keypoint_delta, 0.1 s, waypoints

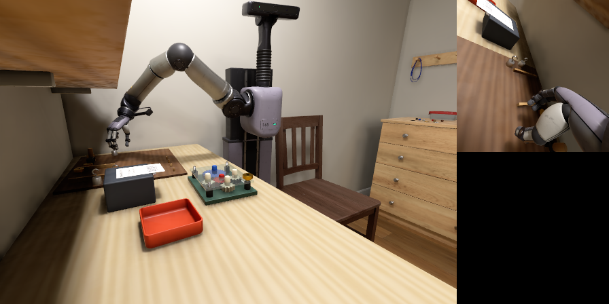R -421 180 807, 1 100 0, -40 0 -92, 41, tips 12 12 104, 20 66 105, 5 66 105, -8 34 55. Base. Camera 1043, 0 25 97, 100 0 0

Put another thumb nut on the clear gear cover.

R458503526509500500488500501t499500500i500500500m500501500r500500500 B499500500
